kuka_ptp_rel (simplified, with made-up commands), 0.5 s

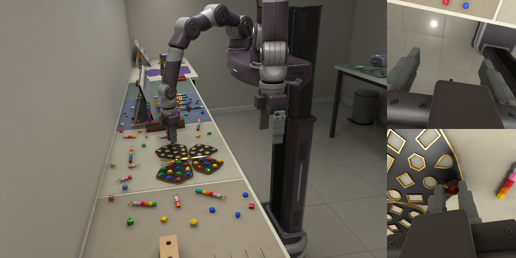R joints -30 67 25 68 0 21 8, 436 27 38, 0 0 -100, 36 -93 0, 23. L joints 71 25 20 118 0 18 -72, 163 492 240, 0 0 -100, 0 -100 0, 94. Torso joints 858. Base. Camera 470 1239 599, -10 -91 -40, -99 14 -6

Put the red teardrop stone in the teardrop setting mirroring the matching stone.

R: PTP_REL {A1 0.15, A2 2.56, A3 -0.35, A4 -1.98, A5 -0.06, A6 -0.12, A7 -0.60}
R: GRIP(19.7)
